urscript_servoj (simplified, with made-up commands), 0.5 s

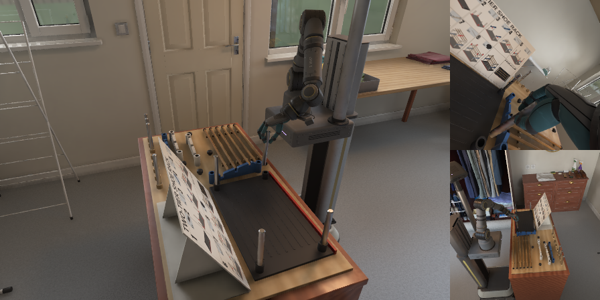R joints -73 14 -8 121 -62 55 123, 341 285 192, 20 -6 -98, 94 -25 21, 9, tips 14 31 103, 18 52 104, 3 53 102. Torso joints 586. Base. Camera 761 1110 704, -25 -82 -51, -95 31 -2
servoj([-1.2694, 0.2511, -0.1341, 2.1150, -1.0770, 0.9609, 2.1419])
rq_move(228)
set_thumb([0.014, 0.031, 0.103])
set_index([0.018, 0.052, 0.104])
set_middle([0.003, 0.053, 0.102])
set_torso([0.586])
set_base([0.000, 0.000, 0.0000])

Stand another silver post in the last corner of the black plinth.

servoj([-1.2552, 0.3190, -0.1393, 2.1475, -1.1094, 0.8584, 2.2406])
rq_move(255)
set_thumb([0.013, 0.040, 0.100])
set_index([0.018, 0.049, 0.103])
set_middle([0.004, 0.049, 0.100])
